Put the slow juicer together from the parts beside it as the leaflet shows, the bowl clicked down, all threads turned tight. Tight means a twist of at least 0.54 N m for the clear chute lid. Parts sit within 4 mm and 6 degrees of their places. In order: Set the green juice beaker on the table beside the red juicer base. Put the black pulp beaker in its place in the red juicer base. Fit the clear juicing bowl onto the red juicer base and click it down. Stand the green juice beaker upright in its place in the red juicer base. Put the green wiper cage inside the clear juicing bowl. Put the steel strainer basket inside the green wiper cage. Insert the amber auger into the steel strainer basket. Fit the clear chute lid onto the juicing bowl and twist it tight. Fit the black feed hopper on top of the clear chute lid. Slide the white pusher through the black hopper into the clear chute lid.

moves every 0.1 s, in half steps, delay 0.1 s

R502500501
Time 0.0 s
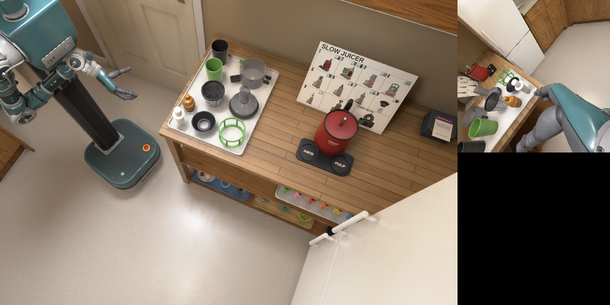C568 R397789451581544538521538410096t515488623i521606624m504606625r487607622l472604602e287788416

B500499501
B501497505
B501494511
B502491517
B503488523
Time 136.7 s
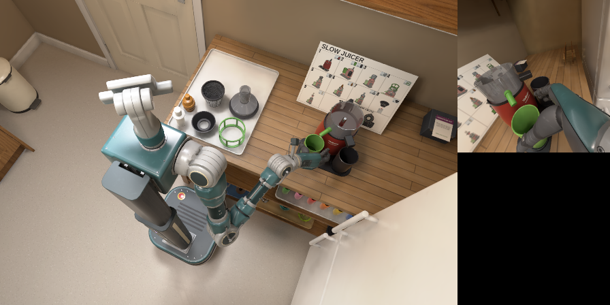C568 R587800380530556577593500463096t515488623i521605624m504606625r488607622l472604602e494806298

R497454501e503456499
R497442501e507454500
R498444499e507454500
R498452499e504456498
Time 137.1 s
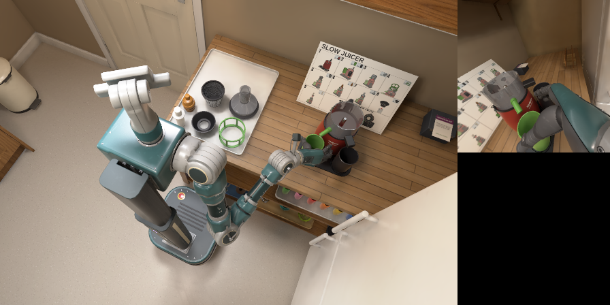C568 R587788380530556577593500463096t515488623i521605624m504606625r488607622l472604602e494796297

R498460499e501456498
R497456501e501456498
R497456501e500456500
R499458502e500456500
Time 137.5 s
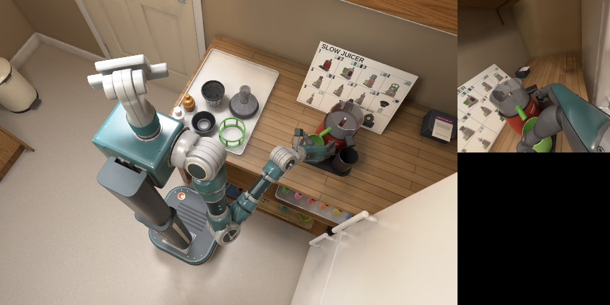C568 R587780380530556577593500463096t515488623i521605624m504606625r488607622l472604602e494789297

R499456502e503456499
R497456501e501456498
R497456501e501456498
R498460499e499456497
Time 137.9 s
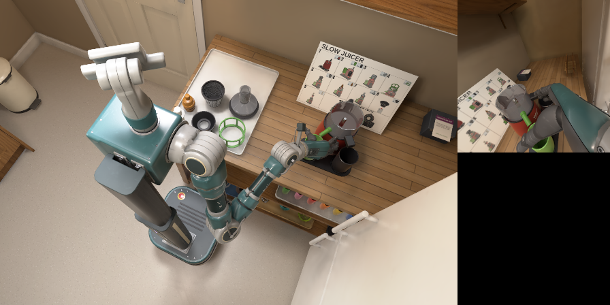C568 R587770380530556577593500463096t515488623i521605624m504606625r488607622l472604602e494778297

R498468499e495456497
R497482501e495472497
hold
R497500501
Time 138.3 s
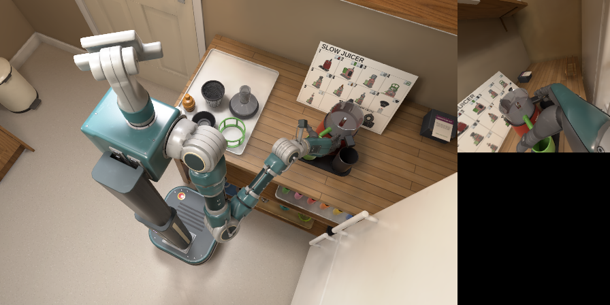C568 R587766380530556577593500463096t515488623i521605624m504606625r488607622l472604602e493772297

hold
hold
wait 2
Ri501501500r500489501l501498501
Ri502501500m501500500r500464495l502477507
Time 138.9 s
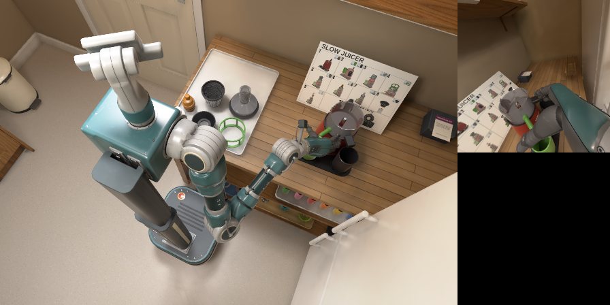C568 R587766380530556577593500463096t515488623i521605624m504606625r488607622l472604602e494772297

Ri503501500r501440471l506447498
Rm502500500r502449447l507439469
Rm501500500r501475453l504463452
Rr500496476l501490466
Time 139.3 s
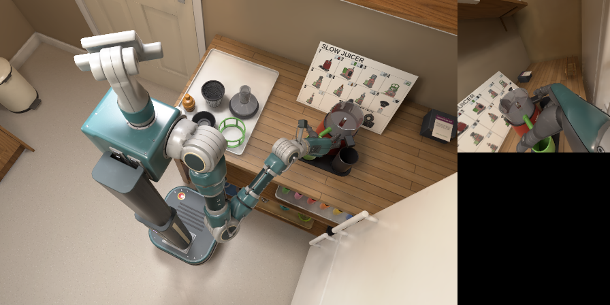C568 R587766380530556577593500463096t515488623i524606624m506606625r489540580l478541586e494772297

Rr501500494l500501485
Rt500502501i500499500m500499500r501500498
R479508518497492501500t500511501i500494501m500494500l501500497
R450526542492482502500t500516501i500489501m500488500
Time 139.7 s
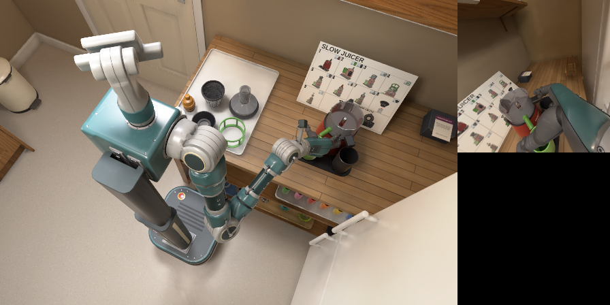C568 R587766380530556577593500464096t515489623i524605624m506606625r490540567l478539561e493772297

R430536558486474503500t500514501i500486501m500488500
R426538557483470504500t500512500i500488500m500488500e512490484
R429538552481466504500t500513500i500489500m500488500
R429538548481464504500t500512500i500489500m500488500
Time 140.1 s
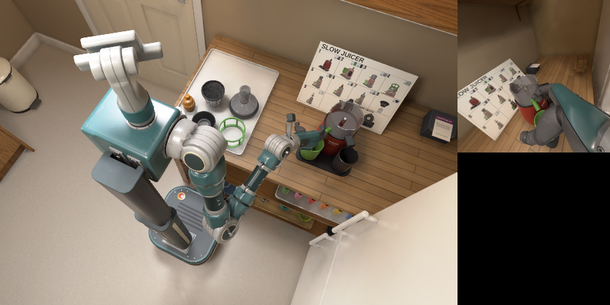C568 R573774391515564575598499482066t515508625i524588625m506590625r490540566l479539560e495771295

R429536545482464503500t500504500i500489500m500488500
R425536543481464500500t500502500i500495500m500495500
R423536539481464500500t500502500i500496500m500495500e533486490
R421536538482464498500t500498500i500499500m500499500e533488493
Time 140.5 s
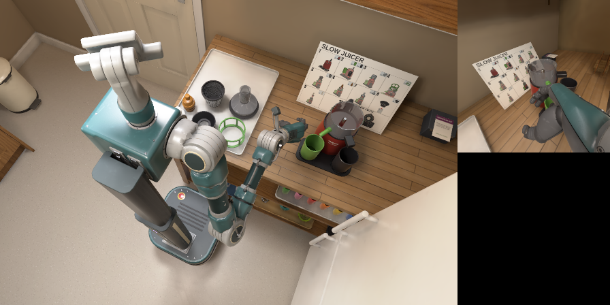C568 R557782400496574567600499507047t515516625i524577626m506578625r490540566l479539560e500769293

R422536533481466497500t500506499i500495499m500496499r500500499l500500499e530490498
R419534531482466495500t500502500i500499500m500499500e527494503
R416534527482464495500t501508499i500496499m500496499
R416536525483464494500t500499500i500501500m500501500
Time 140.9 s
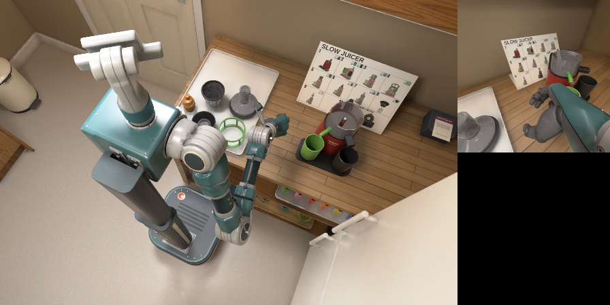C568 R543789406484582556596499528040t515519624i524574625m506575625r490540566l479539559e504768293

R413536521484464492500m500501500r500500501l500500501
R413536518484464492500
R410536514485466490500
R407538512485466490500
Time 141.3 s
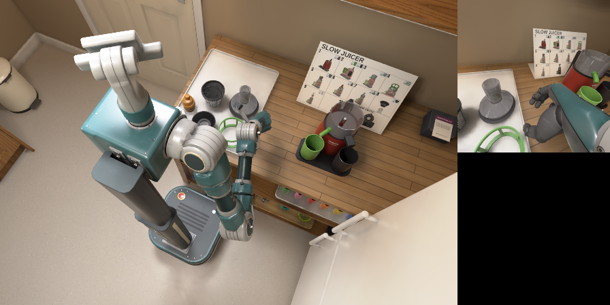C568 R523798410476590538584500554041t515519624i524575625m506575625r490540566l479539560e506768296

R402538509486468491500e495508516
R404538505489472491500e487510513
R425528502493480493500e483508508
R457514501e490504505
